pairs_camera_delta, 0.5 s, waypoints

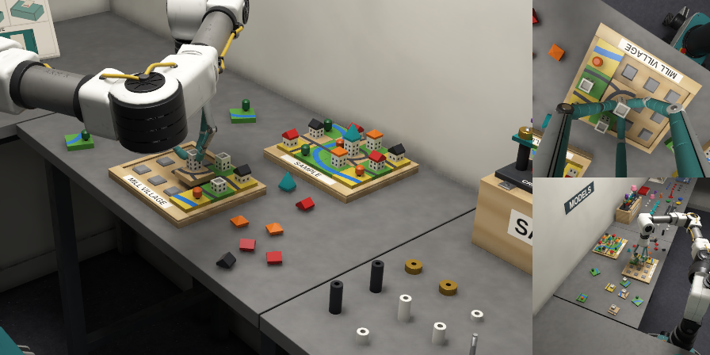R -138 -47 1656, -2 88 48, -63 -38 68, 20, tips 0 -15 199, 16 8 199, -15 8 199. Base. Camera 833, 1 -88 -48

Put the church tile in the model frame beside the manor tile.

position x=+4 y=+12 z=+7 grip=-15 thumb thumb_x=+0 thumb_y=+5 thumb_z=-1 index index_x=-10 index_y=-3 index_z=-3 middle middle_x=+10 middle_y=-4 middle_z=-3 | base forward=+0 left=+0 turn_left=+0.0
